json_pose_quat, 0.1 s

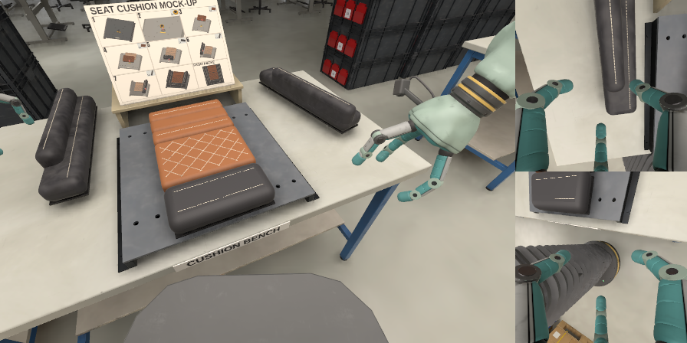R 403 -241 216, 0 47 -88, 0 -88 -47, 100, tips 0 -58 147, 50 29 147, -50 29 147. L 561 589 197, 21 1 -98, 70 -70 14, 93, tips 0 55 147, 47 -27 147, -47 -28 147. Base. Head -1 46. Camera 105 -1 523, 69 -2 -72, -2 -100 0
{"right": {"position": [0.403, -0.241, 0.216], "rotation": [0.241, -0.970, 0.001, -0.001], "gripper": 0.100, "thumb": [0.000, -0.058, 0.147], "index": [0.050, 0.029, 0.147], "middle": [-0.050, 0.029, 0.147]}, "left": {"position": [0.561, 0.589, 0.197], "rotation": [0.035, 0.916, 0.387, 0.098], "gripper": 0.093, "thumb": [0.000, 0.055, 0.147], "index": [0.047, -0.027, 0.147], "middle": [-0.047, -0.028, 0.147]}, "base": [0.000, 0.000, 0.000], "head": [-0.022, 0.800]}

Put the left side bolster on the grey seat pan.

{"right": {"position": [0.402, -0.242, 0.216], "middle": [-0.051, 0.029, 0.147]}, "left": {"gripper": 0.094, "index": [0.048, -0.027, 0.147]}, "base": [-0.015, 0.061, -0.081]}
